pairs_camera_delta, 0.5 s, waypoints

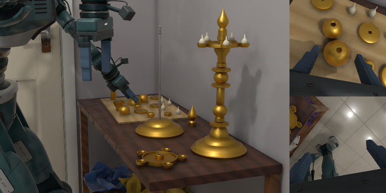R -110 -59 1082, 1 97 22, -27 22 -94, 110. L -55 4 1988, 59 69 41, 40 19 -90, 72. Base. Camera 1199, 0 -98 -22

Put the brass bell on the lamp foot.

R: position x=+0 y=+0 z=+0 rotation rx=-0.2 ry=-0.5 rz=-0.1 | L: position x=+12 y=+13 z=+9 rotation rx=+0.0 ry=-0.6 rz=-0.2 | base forward=+0 left=+0 turn_left=+0.0
